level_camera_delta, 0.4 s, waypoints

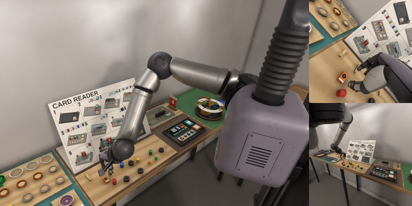R -143 669 578, 0 100 0, -67 0 74, 18, tips 13 18 105, 13 61 105, 5 37 62, -8 34 55. Base. Camera 724, 3 52 85, 100 -6 0

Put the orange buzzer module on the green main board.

R494512492500500500500t500500500i500500500m500500500r500500500 B500500500
